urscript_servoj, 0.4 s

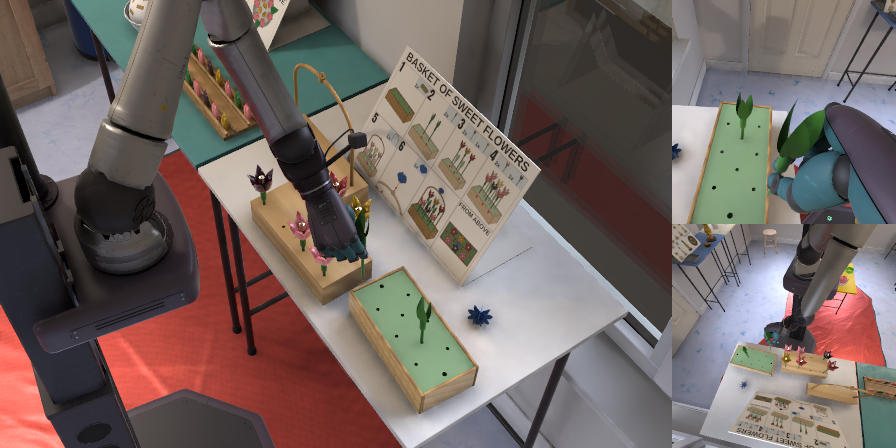R joints -35 44 -24 125 116 -30 10, 438 -63 1033, 41 -9 -91, -23 -97 0, 0, tips 15 38 124, 16 55 125, 7 44 68, -10 41 61, -21 40 55. Torso joints 876. Base. Camera 10 -904 2284, 26 57 -78, 91 -41 0
servoj([-0.6088, 0.7751, -0.4259, 2.1842, 2.0234, -0.5189, 0.1687])
rq_move(255)
set_thumb([0.015, 0.038, 0.124])
set_index([0.016, 0.055, 0.125])
set_middle([0.007, 0.044, 0.068])
set_ring([-0.010, 0.041, 0.061])
set_little([-0.021, 0.040, 0.055])
set_torso([0.876])
set_base([0.000, 0.000, 0.0000])

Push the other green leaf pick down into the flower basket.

servoj([-0.4144, 1.0221, -0.4139, 1.9271, 2.0829, -0.4743, 0.1158])
set_thumb([0.014, 0.042, 0.123])
set_index([0.017, 0.052, 0.124])
set_ring([-0.010, 0.042, 0.060])
set_base([0.000, 0.000, -0.0001])
